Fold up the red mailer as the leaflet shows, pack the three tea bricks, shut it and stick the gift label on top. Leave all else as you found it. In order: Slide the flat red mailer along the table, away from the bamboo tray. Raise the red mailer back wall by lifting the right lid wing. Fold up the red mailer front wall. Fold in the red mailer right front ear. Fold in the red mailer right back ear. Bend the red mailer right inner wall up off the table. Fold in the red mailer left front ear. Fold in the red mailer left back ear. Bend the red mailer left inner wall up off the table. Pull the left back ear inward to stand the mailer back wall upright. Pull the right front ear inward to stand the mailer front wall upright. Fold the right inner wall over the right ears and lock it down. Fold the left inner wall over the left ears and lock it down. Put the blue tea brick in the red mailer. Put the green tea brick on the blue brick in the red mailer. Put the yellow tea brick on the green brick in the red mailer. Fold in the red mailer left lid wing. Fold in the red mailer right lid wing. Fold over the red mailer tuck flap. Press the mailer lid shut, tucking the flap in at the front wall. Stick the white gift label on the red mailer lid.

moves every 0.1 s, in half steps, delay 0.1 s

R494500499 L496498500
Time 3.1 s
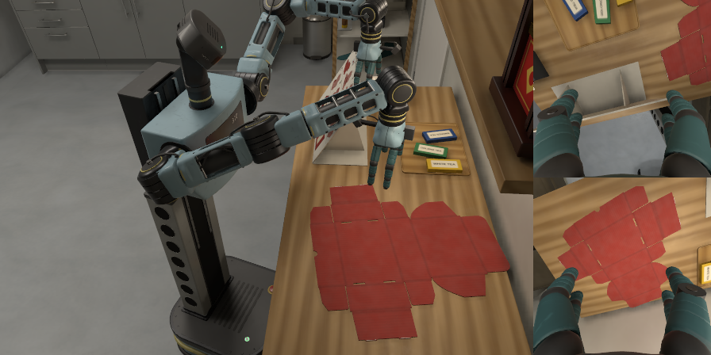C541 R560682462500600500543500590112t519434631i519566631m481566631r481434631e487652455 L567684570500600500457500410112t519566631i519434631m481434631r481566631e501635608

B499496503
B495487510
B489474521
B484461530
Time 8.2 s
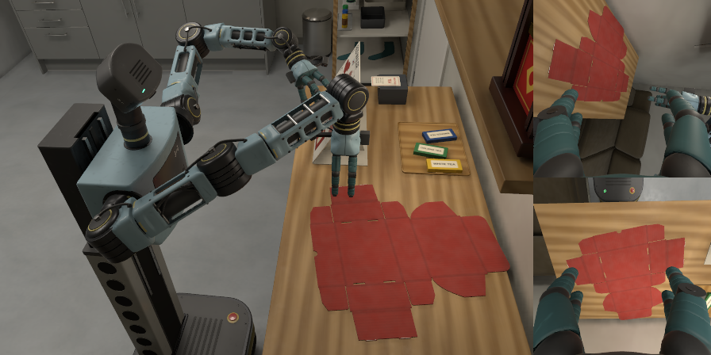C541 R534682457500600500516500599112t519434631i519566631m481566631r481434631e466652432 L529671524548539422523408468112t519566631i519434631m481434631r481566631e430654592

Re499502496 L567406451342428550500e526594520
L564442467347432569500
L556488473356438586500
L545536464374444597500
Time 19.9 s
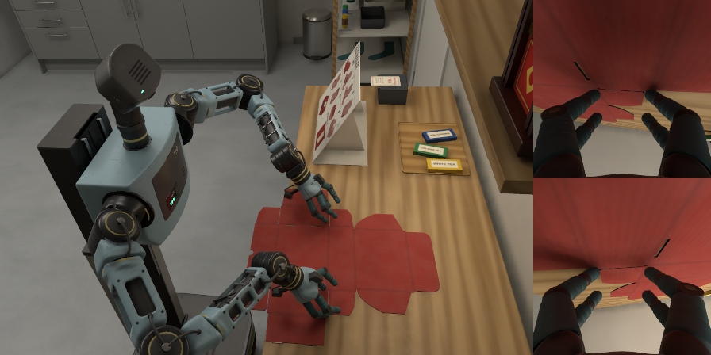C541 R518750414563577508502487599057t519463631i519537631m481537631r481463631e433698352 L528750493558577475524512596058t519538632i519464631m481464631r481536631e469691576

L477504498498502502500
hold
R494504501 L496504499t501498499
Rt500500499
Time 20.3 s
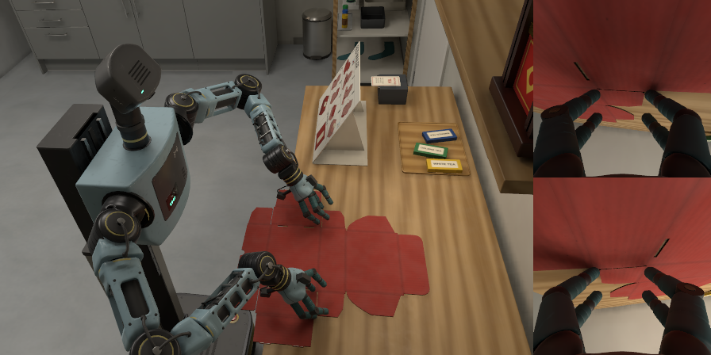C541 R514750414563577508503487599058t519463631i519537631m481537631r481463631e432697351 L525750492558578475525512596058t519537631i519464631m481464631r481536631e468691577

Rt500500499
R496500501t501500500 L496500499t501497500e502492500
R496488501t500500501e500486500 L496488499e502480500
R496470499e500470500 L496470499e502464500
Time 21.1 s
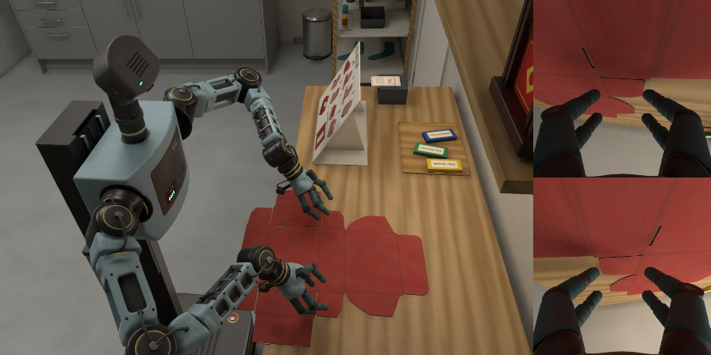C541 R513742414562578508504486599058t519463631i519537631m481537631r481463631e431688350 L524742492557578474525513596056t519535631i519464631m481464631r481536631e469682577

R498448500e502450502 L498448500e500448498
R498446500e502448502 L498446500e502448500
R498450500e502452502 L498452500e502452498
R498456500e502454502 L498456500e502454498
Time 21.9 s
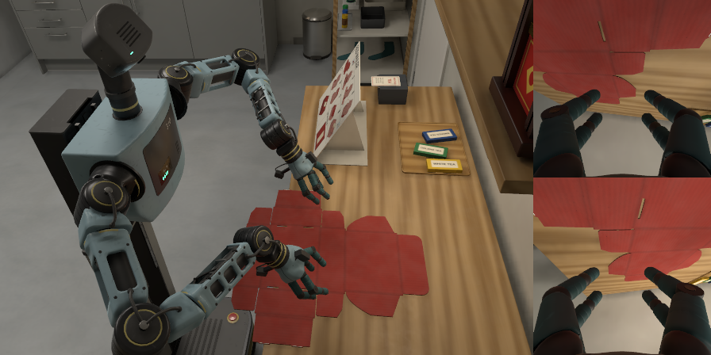C541 R513728414562578508504486599058t518463631i519537631m481537631r481463631e431674351 L525728492557578474525513596057t519537631i519464631m481464631r481536631e469668577

hold
hold
R505502493521522517500t500505500i500495500m500495500r500505500 L468510477503498504500
R512506484542544534500 L437522451508496509500
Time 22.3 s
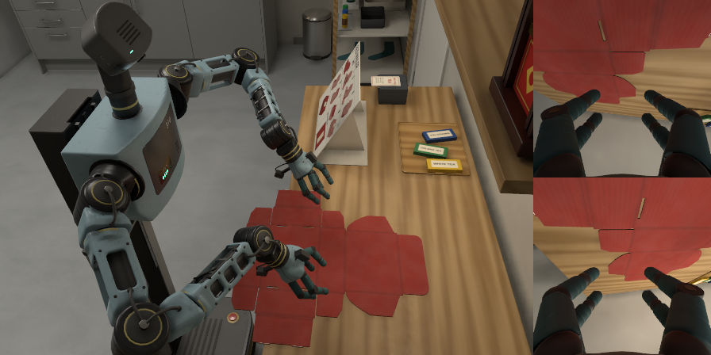C541 R513729414561579509506484599057t518463631i519537631m481536631r481463631e431674351 L524729491557578475525513596057t519537631i519464631m481464631r481537631e469668576

R519508477558560547500t500505500i500495500m500495500r500505500 L412534431510494515500
R520510474563564551500t500505500i500495500m500495500r500505500 L407536426513494516500
R520510474565564550500t500501500i500498500m500498500r500502500 L405536426513494516500
R520510474565566548500t500508498i500488498m500488498r500512498 L405536426510494515500
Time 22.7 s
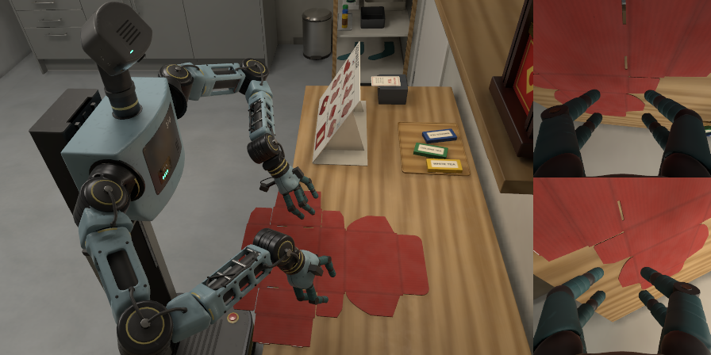C541 R517731410542589520548460578045t519469631i519531631m481531631r481469631e434675352 L509735480551584482520509598057t519537631i519464631m481464631r481537631e476676565

R518510475563566549500t500502500i500497500m500498500r500503500 L405536428510494515500
R518510475563566551500t500508499i500489498m500489498r500511498 L405536428511494516500
R519510477563566551500t500499501i500503501m500503501r500497501 L408536430511496516500e520542397
R519512477561566551500 L412534433510496515500
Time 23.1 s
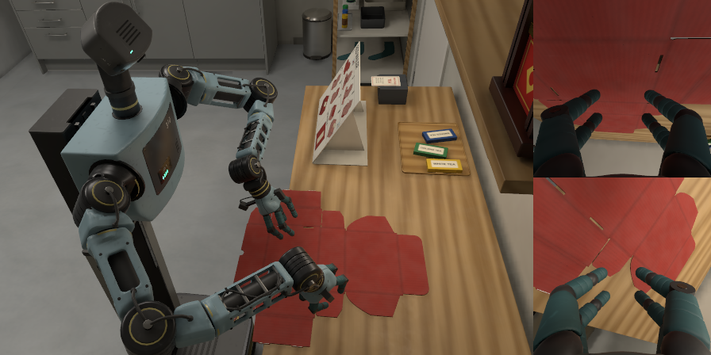C541 R520733406527588540584458535032t519475631i519523630m481523630r481477630e435677353 L493742467543589489516504599057t519537631i519464631m481464631r481537631e481684548

R519512479559566551500i500505501r500495501 L424536443510496513500
R519510479557566554500t500498500 L438538455508496511500
R519510481556568556500 L461542474
R521510482554568556500 L480542489
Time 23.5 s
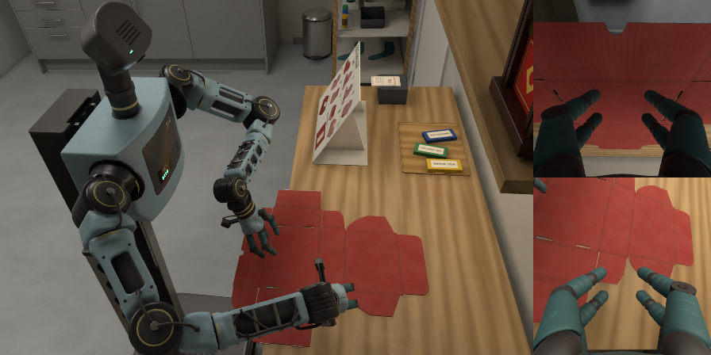C541 R523735402520577560598484488040t519472631i519528631m481528631r481472631e437681356 L482748459538592495514500599057t519537631i519464631m481464631r481537631e481690535

R520510485552568558500 L494540499
R522508486550568559500 L496534503
R520508487548566561500e519512519 L498522502
R522508488547566563500 Li500499500
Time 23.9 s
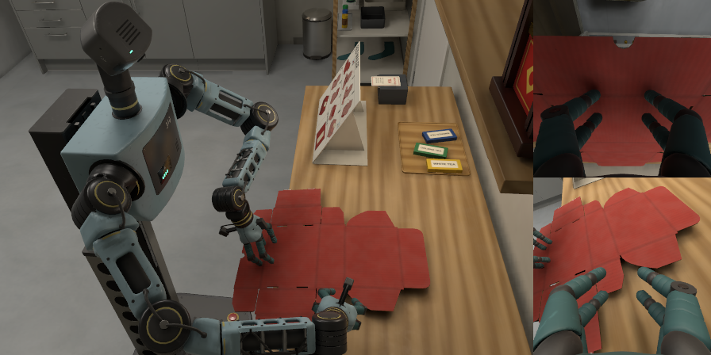C541 R527736400522564574583527452040t519472631i519528631m481528631r481472631e440684360 L481754458537593495514500599057t519537631i519463631m481464631r481537631e479693534

R523506490547566563500
R521506491545566566500
R521506493545566568500
R521508495543564566500
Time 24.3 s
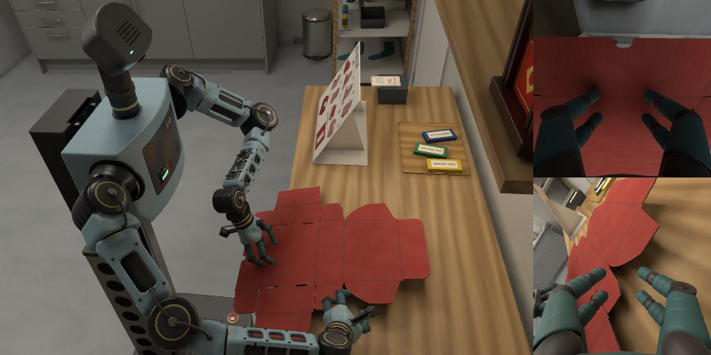C541 R531737398529552580542568440040t519472631i519528631m481528631r481472631e442686363 L481755458537593495514500599057t519537631i519463631m481464631r481537631e479693534

R522508496540558560500
R520508499535550553500
R518510501529540544500 Li500499500
R517514507524534535500
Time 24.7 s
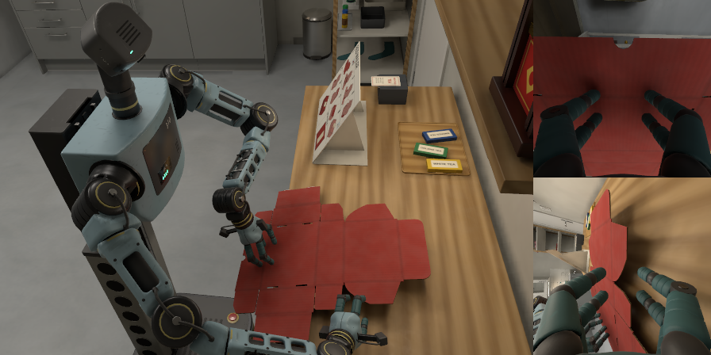C541 R535739397538546580498587451040t519472631i519528631m481528631r481472631e443688365 L481755458537593495514500599057t519537631i519463631m481464631r481537631e479693535

R526530520517526528500
R531544531511520520500
R527538530 Li500498501
R513522520 L500500502
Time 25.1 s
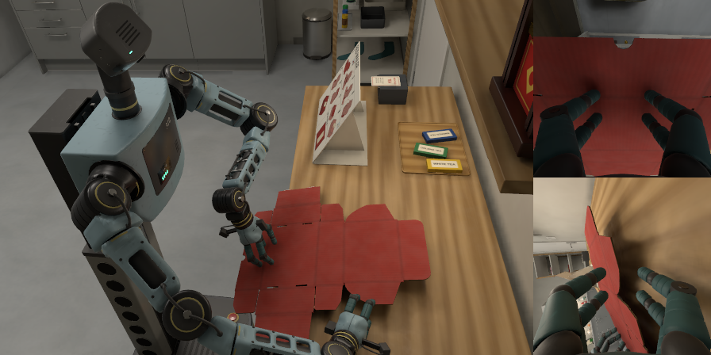C541 R540745401542544579480590461040t519472631i519528631m481528631r481472631e448690372 L481755458537593495514500599057t519537631i519463631m481464631r481537631e479693534

R503506508500502500500
hold
hold
hold
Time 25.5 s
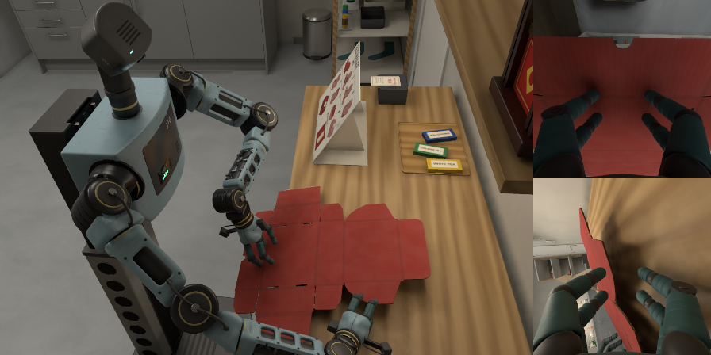C541 R541746401542544579479590461040t519472631i519528631m481528631r481472631e449691373 L481754458537593495514500599057t519537631i519463631m481464631r481537631e479693535

hold
hold
R499496504 Li500499500
hold
hold
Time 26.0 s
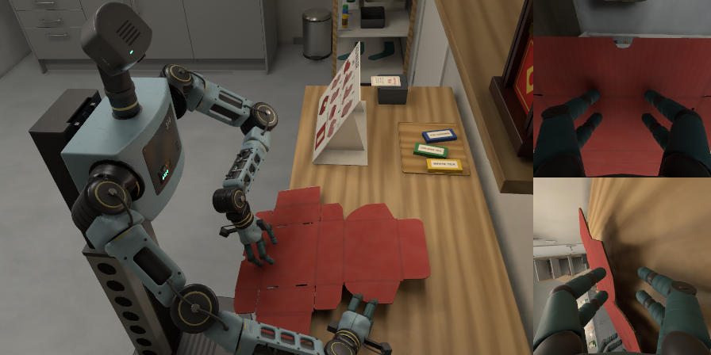C541 R541746402542544579479590461040t519472631i519528631m481528631r481472631e449691373 L481755458537593495514500599058t519537631i519463632m481464631r481537631e479693535

hold
R506504527498498498500 Li500498499
R515508552497494494500
R520508574494488487500
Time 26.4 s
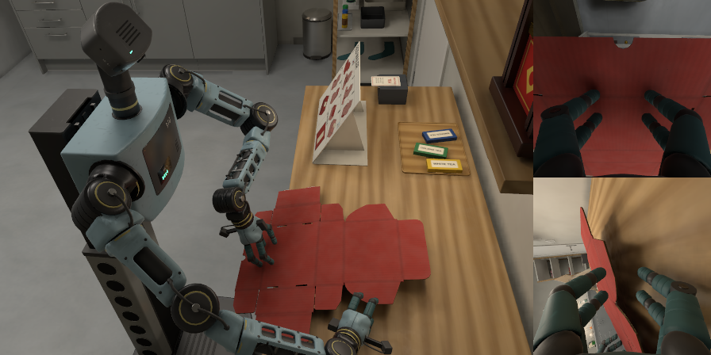C541 R542747405542544579481590460040t519472631i519528631m481528631r481472631e451691375 L481755458537593495514500599057t519537631i519463631m481464631r481537631e479693535

R519502580491484479500
R515498579488482478500 L498490502
R510496571489484480500e516498524 L498476500500500498500
R504494550492490487500e510496515 L506466499499500492500t500501501i500500501
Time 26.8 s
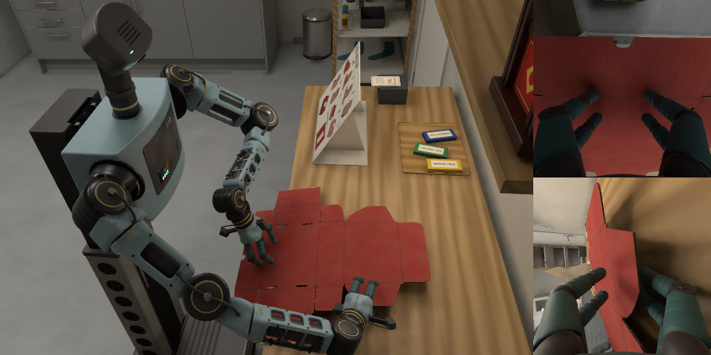C541 R546747418539544581495589454040t519472631i519528631m481528631r481472631e454692382 L481753458537593495514500599059t519537631i519462630m481464631r481537631e480693534

Re505496507 L517466495497500482500i500501501
R497496509 L535474492495500466500
R496498503500500498500 L549482490493500455500
L557490489493500446500i500501500
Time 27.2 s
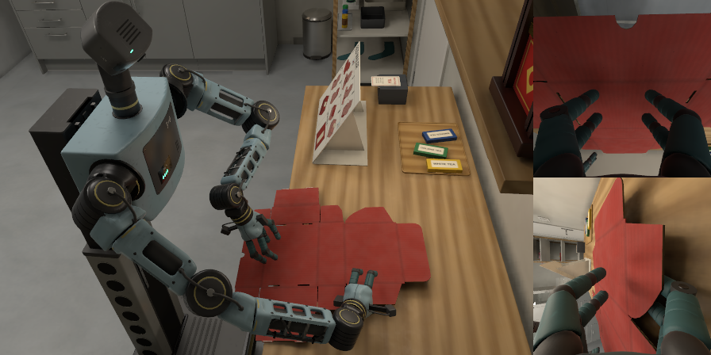C541 R546747421539544581499588452041t519472631i519528631m481528631r481472631e454691382 L486748457551585493514500599059t519538632i519462631m481464631r481537631e481691533

L559494488493500446500
L549502490493500457500
L535512492495500466500
L518524497e498506486
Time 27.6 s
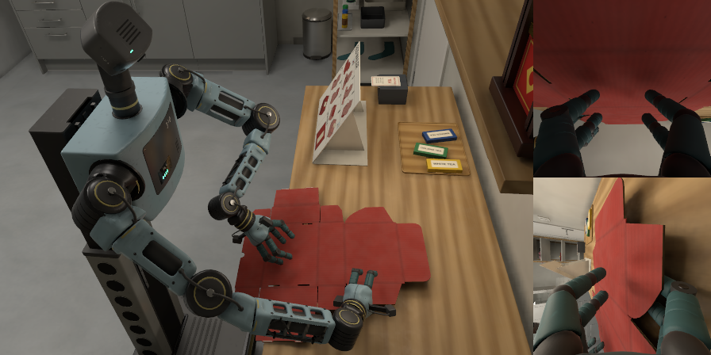C541 R546747421539544581499588452041t519472631i519528631m481528631r481472631e454691382 L496748455572568490514500599059t519537632i519463631m481464631r481537631e481691530

L506532499
L500524502
hold
L500514502t501499499
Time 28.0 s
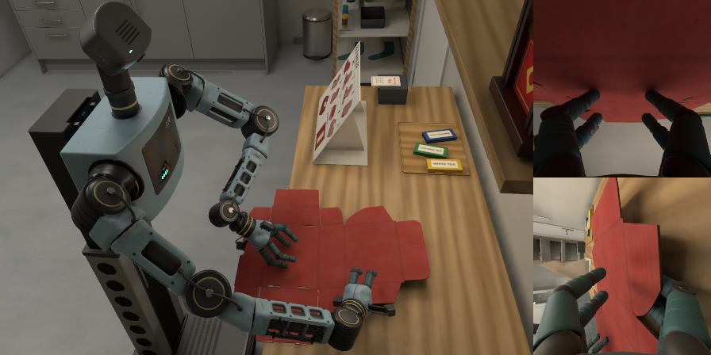C541 R546747421539544581500588452041t519472631i519529631m481530631r481472631e454691382 L497751455575565490513500599059t518538631i519463631m481464631r481537631e480692529

hold
Rm500498499
Ri500499500 Lt501498500
R496492503497494494500
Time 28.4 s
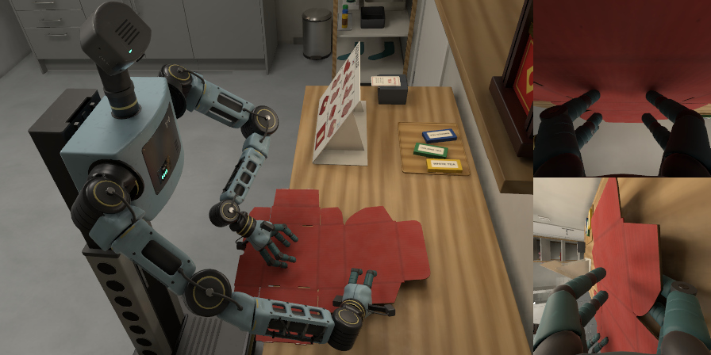C541 R546747421539544581499588452041t519472631i519529631m481530631r481472631e454691382 L497751454575565489514501599059t518539630i519464631m481464631r481537631e480692529

R493480507493484485500m500497500 Lt501497501i500499501
R489470510490476475500
R488464512487472470500
R484462513486470466500 Lt502496501
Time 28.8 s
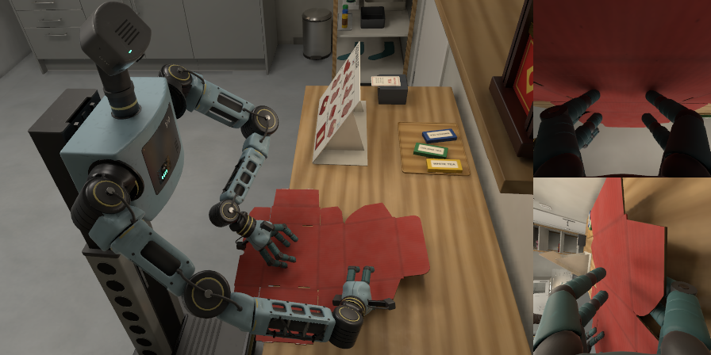C541 R544743422535544583515585449041t519472631i519529631m481530631r481472631e454691380 L497751455575565489513501599059t518538631i519463631m481464631r481537631e480692529

R482462513486470466500i500498500m500496499
R480462511486470466500
R475464510488470465500m500495499 Lt502496500i500498501
R471464507488472465500e484490466 L500514502500502500500
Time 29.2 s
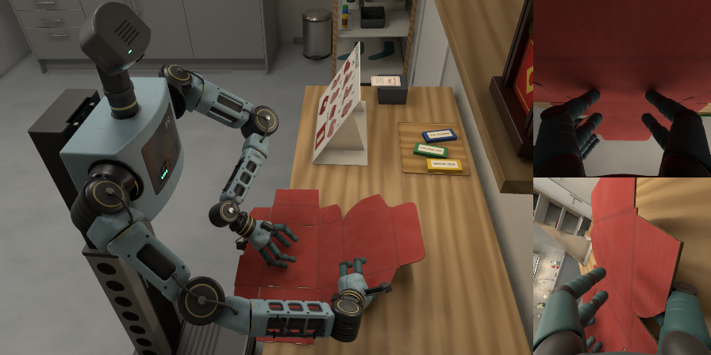C541 R541737424530544585541574447042t519472631i519530631m481529631r481472631e451690376 L497751454575565490513500599059t518538631i519464631m481464631r481537631e480692529

R468466505488472465500i500496499 Lt502495500
R466466505488470463500
R464468504490470463500
R460470504490470465500
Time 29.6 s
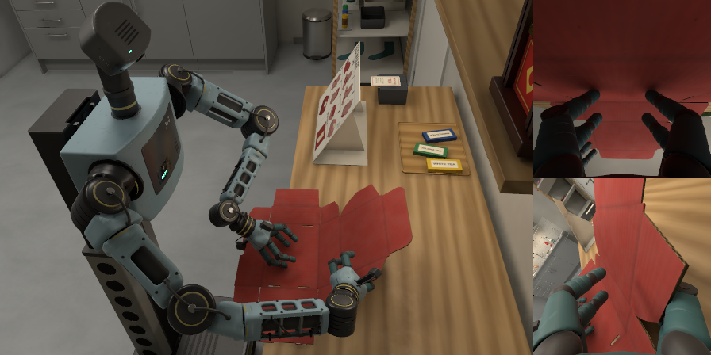C541 R535732424525544586564560451041t519472631i519528631m481528631r481472631e448689370 L497751455575565489514500599059t519538631i519463631m481464631r481537631e480692529

R458472503490470465500i500497500
R456474503490470465500 Lt502495500
R454476503492468465500
R452478502492470465500m500498500 Lt501494500
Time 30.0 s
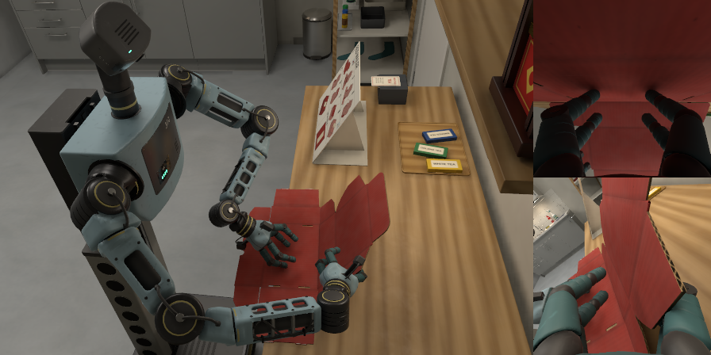C541 R528727424519544588582542461040t519472631i519528631m481527631r481472631e443688365 L497751455575565489514500599059t519538631i519463631m481464631r481537631e480692529

R450480502494470464500m500499500
R448484502494470464500
R445488501494470464500i500499500
R443492501494472462500m500499500
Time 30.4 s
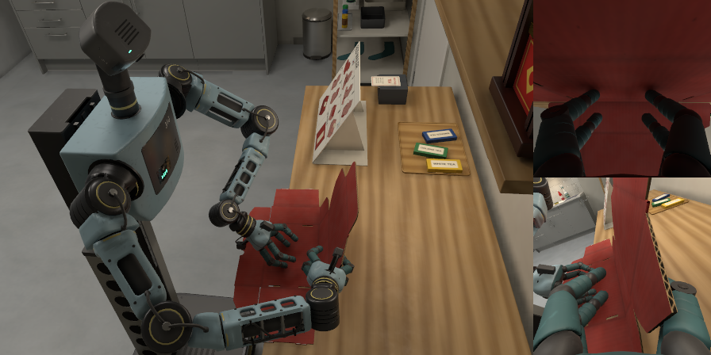C541 R519724425514544589594522475039t519472631i519527631m481528631r481472631e437688361 L497751455575565489514500599059t519538631i519463631m481464631r481537631e480692529

R441496501494474462500
R441500501496474460500
R441504501496476460500i500499500e457494474
R441508501496478460500 Lt502494499
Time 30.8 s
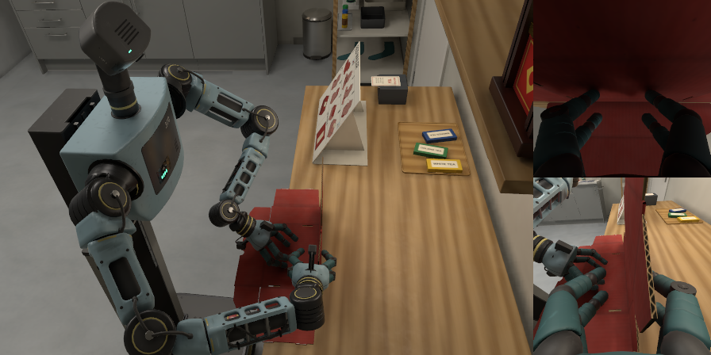C541 R509724425511544589599498489040t519472631i519528631m481528631r481472631e430688357 L497751455575565489514500599059t519537631i519463631m481464631r481537631e480692529

R441514501496478460500i500499500
R441518501496478460500
R443522501495478458500i500499500m500499499 Lt501494500
R445526501495478458500
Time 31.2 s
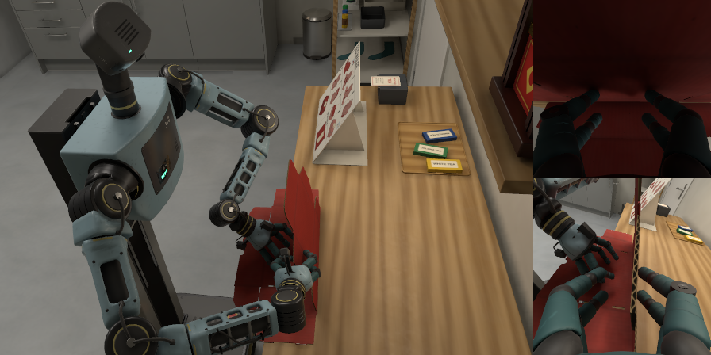C541 R499727425511544589596474502040t519472631i519528631m481528631r481472631e422687353 L497751455575565489515500599058t519537631i519463631m481464631r481537631e480692529

R449530500495478458500 Li500499500
R453534499496478460500
R456536501496480460500
R464530500497484466500m500498500
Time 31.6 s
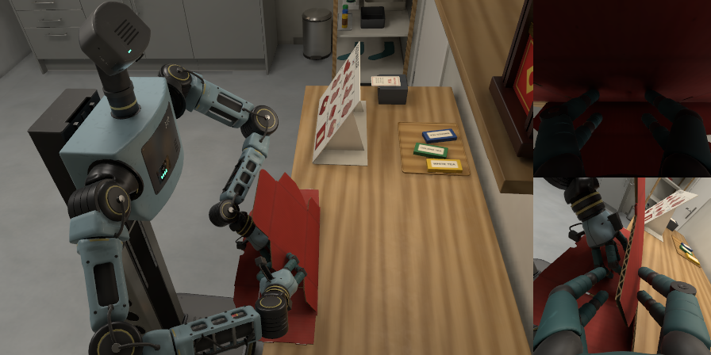C541 R491732425510544589586451514041t519472631i519528631m481529631r481472631e416688352 L497751455575565489514500599058t519537631i519462631m481464631r481537631e480692529

hold
R500502500500498500500
R520486501501508520500 Li500500501
R535472500503516534500i500497499 Lt501494501
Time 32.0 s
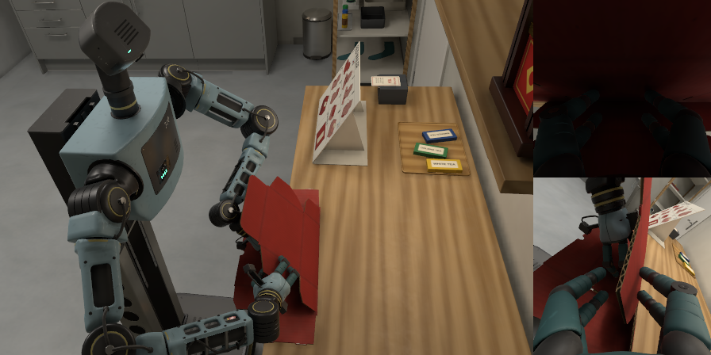C541 R489734425510544589583447517041t519472631i519529631m481528631r481472631e414688352 L497751455575565489514500599058t519537631i519462631m481464631r481537631e480692529

R545464501504520540500
R549466500505520542500
R551470500505520542500m500499500
R553474500505522542500m500500501
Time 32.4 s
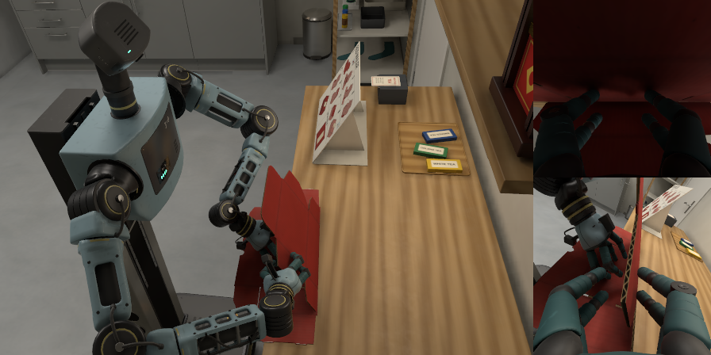C541 R497728425510544589595468505039t519472631i519527631m481528631r481472631e421688353 L497751455575565490514500599058t519537632i519463631m481464631r481537631e480692529

R557478499505522542500m500501500
R559482499505522542500e547494515
R559486499505522542500 Lt501494500
R559488499505524542500i500501500
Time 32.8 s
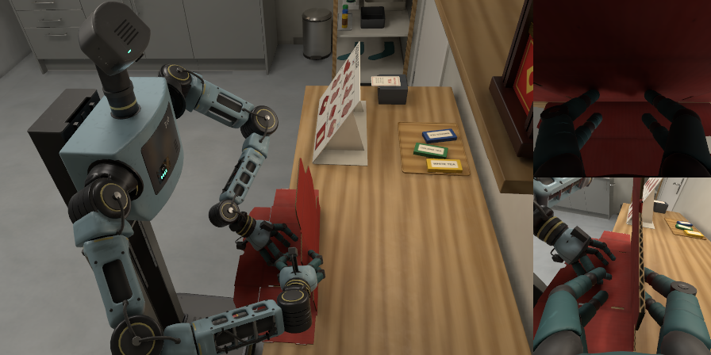C541 R507724425510544589599493492040t519472631i519527631m481528631r481472631e429688356 L497751455575565490514500599058t518537632i519463631m481464631r481537631e480692529

R561494498505524542500 Lt501494499
R558498495504524540500
R559504486504526538500 Li500501500
R552508469506528536500
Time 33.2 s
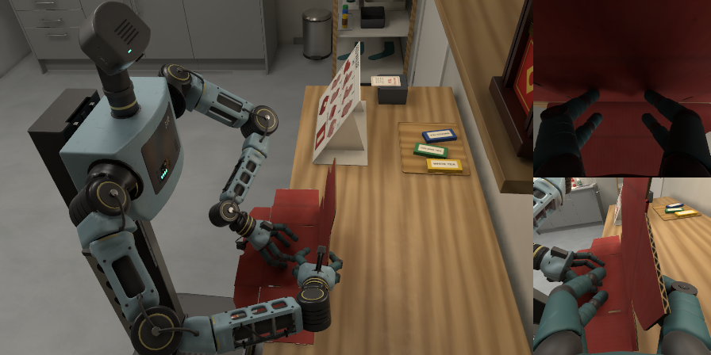C541 R517724424512544589596517479040t519472631i519528631m481529631r481472631e437688360 L497751455575565489514500599058t518536631i519463631m481464631r481537631e480692529

R545510450505528534500
R533510428504524528500
R518508410503516520500 Lt502495500
R492504402495508507500 Li500501501
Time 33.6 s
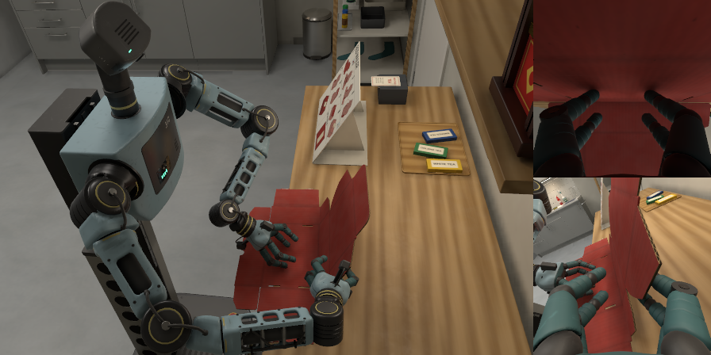C541 R523725413516544588588535467040t519472631i519528631m481529631r481472631e440687362 L497751455575565489514500599058t518536631i519463631m481464631r481537631e480692529

R464502404483500493500
R439504425465496481500e429464439 L499500504500500502500
R420508454449494476500e405448428 L496474513499500504500t501495500
R407510479439496473500 L491462532497500509500t501496500
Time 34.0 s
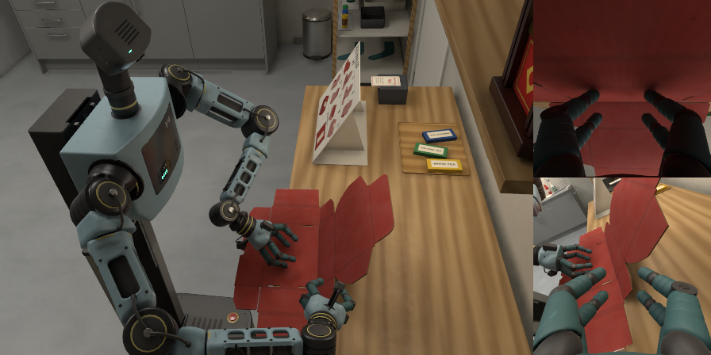C541 R516727399520556580590522462040t519472631i519528631m481529631r481472631e429682353 L497750455575566489514500599055t520533631i519463632m481464631r481537631e481691530

R400508494435496472500 L486462561496502513500t500501500
R397510503434496470500 L477478593497504519500t499504500i500500499
R402514506434494470500 L475490618496504523500t499504500
R405524511435494472500 L473496630494504527500t499503500e473444646
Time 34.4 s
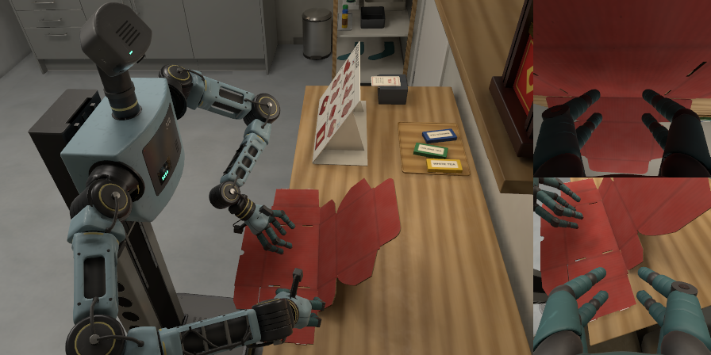C541 R499730397531579553591491461041t519472631i519528631m481529631r481472631e412669344 L494745468568572486516504599056t519535631i519463631m481464631r481537631e481686545

R409530515435494472500 L471496636495504529500
R412538518435494472500 L471498634495504531500
R415542524434494470500 L473502634495504531500
R421550527434496470500 L477508633495504531500
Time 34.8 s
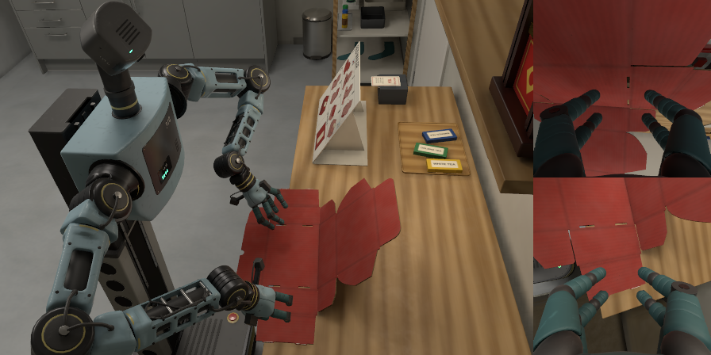C541 R484737398543588522589463473041t519472631i519528631m481529631r481472631e404662342 L489745491553583482518510598057t519537631i519463631m481464631r481537631e471675572

R431558527434496468500 L483514634495506529500
R449550522445498472500 L489512609496504523500
R472530513 L495508568496502515500
R488512504485502492500
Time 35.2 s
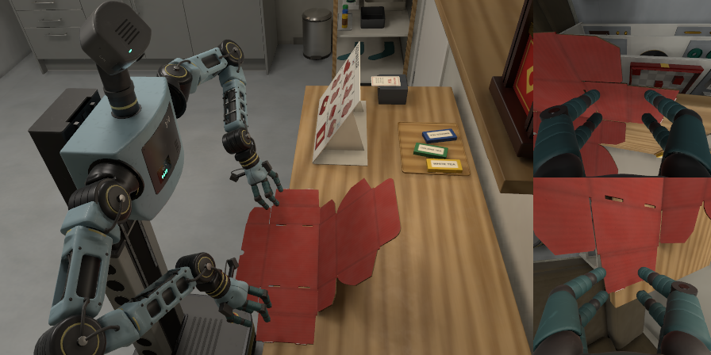C541 R474745402556583495582444490041t519471631i519528631m481529631r481472631e405673344 L486747510541589478519516597057t519537631i519463631m481464631r481537631e452664589

hold
L500500500
hold
hold
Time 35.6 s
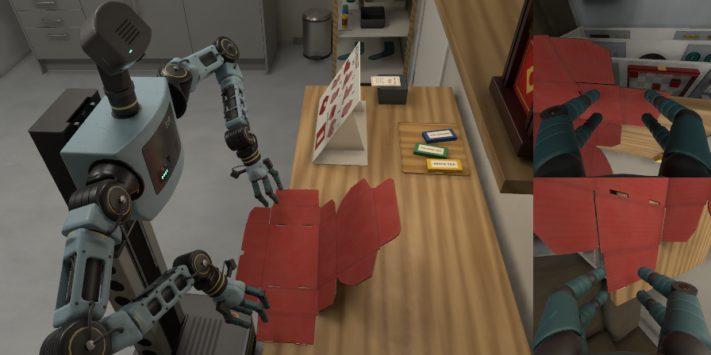C541 R474745402557582493581443490041t519471631i519528631m481529631r481472631e405674345 L487747510539589478518516597057t519537631i519463631m481464631r481537631e451663589

hold
hold
R500502498 L498502502
hold
hold
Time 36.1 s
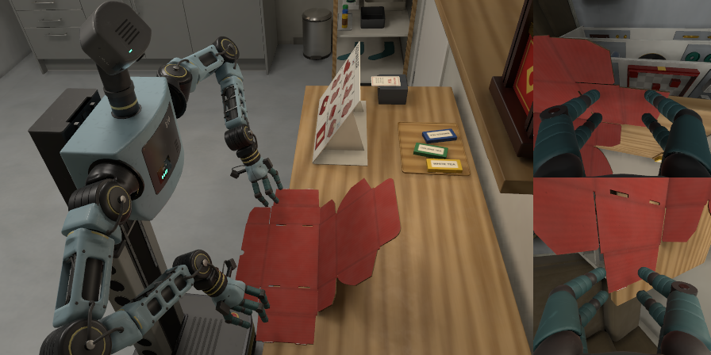C541 R475745402557582493582443490041t519471631i519528631m481529631r481472631e405674345 L487747510540589478518516597057t519537631i519463631m481464631r481537631e451663589

hold
hold
R496514501 L494512499
R496530501500498500500 L490524500
R496538501 L488530500
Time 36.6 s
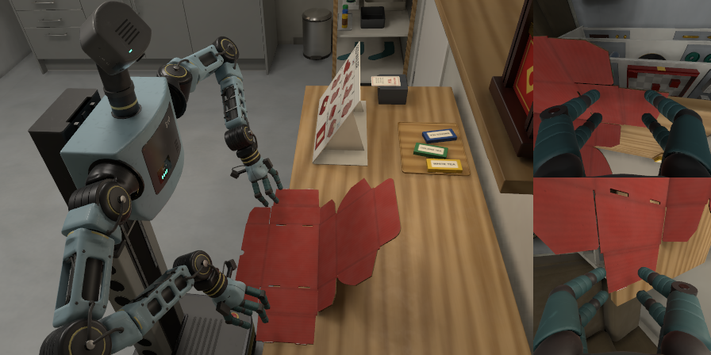C541 R474747402557582493582443490041t519471631i519528631m481529631r481472631e405675345 L486748511540589478518516597057t519537631i519463631m481464631r481537631e452664589

R500534498 L492526499
R508522497 L502518498
R518510497 L514510498
R524502498500502500500 L526502498
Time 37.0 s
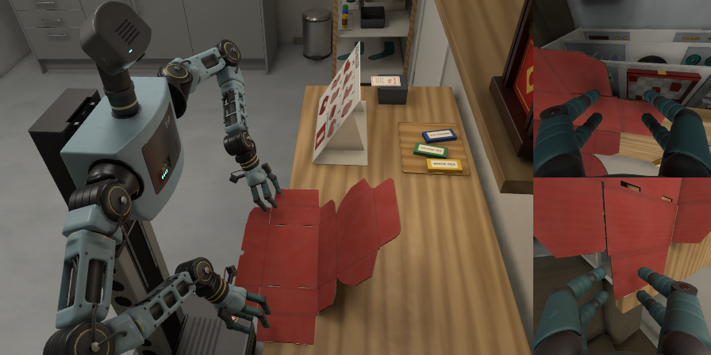C541 R475752401557582493582443491041t519471631i519528631m481529631r481472631e406677346 L486753510540589478518516597057t519537631i519463631m481464631r481537631e453666588

R524500498 L536500498500502500500
R522500498500504500500 L540498498500504500500
R522500500500504498500 L540498498e521492491
R522498500500506498500 L540498498500506498500
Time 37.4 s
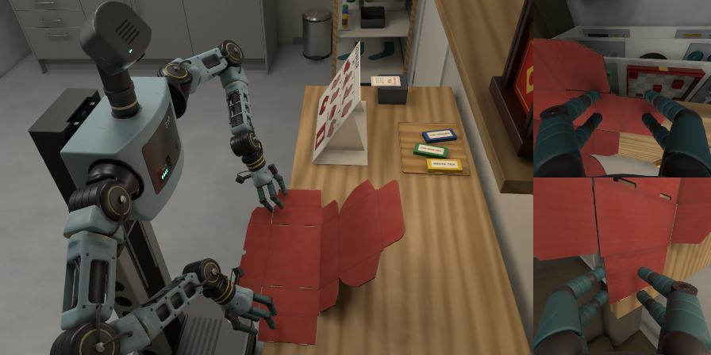C541 R479752401556582493582443490041t519471631i519528631m481529631r481472631e408679347 L492753510539589478520516597057t519537631i519463631m481464631r481537631e456665586

R516498499 L538496498
R487498504500504500500 L522476496500504500500
R453500508 L505458495
R425500514 L501456480503500506500
